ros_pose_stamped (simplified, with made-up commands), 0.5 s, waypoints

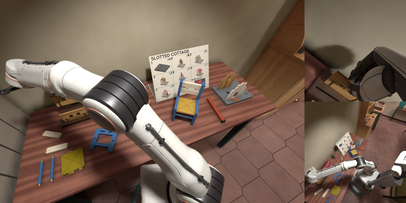R 559 582 182, 8 -6 -99, 95 30 6, 0, tips 22 55 176, 33 76 178, 11 76 178, -14 59 81, -31 59 73. Base. Camera 17 151 726, 63 -7 -78, -10 -99 0
pose: {position: {x: 0.5588, y: 0.5817, z: 0.1822}, orientation: {x: 0.593, y: 0.804, z: 0.000, w: 0.053}}
gripper: {position: 0.0000}
thumb: {thumb_x: 0.0219, thumb_y: 0.0553, thumb_z: 0.1758}
index: {index_x: 0.0330, index_y: 0.0764, index_z: 0.1779}
middle: {middle_x: 0.0107, middle_y: 0.0759, middle_z: 0.1779}
ring: {ring_x: -0.0143, ring_y: 0.0586, ring_z: 0.0808}
little: {little_x: -0.0309, little_y: 0.0589, little_z: 0.0731}
base: {forward: 0.0000, left: 0.0000, turn_left: 0.000}

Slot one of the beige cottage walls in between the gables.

pose: {position: {x: 0.5593, y: 0.5816, z: 0.1978}, orientation: {x: 0.593, y: 0.804, z: -0.001, w: 0.053}}
thumb: {thumb_x: 0.0252, thumb_y: 0.0893, thumb_z: 0.1603}
index: {index_x: 0.0298, index_y: 0.0597, index_z: 0.1705}
middle: {middle_x: 0.0076, middle_y: 0.0582, middle_z: 0.1687}
ring: {ring_x: -0.0143, ring_y: 0.0605, ring_z: 0.0792}
little: {little_x: -0.0303, little_y: 0.0588, little_z: 0.0729}
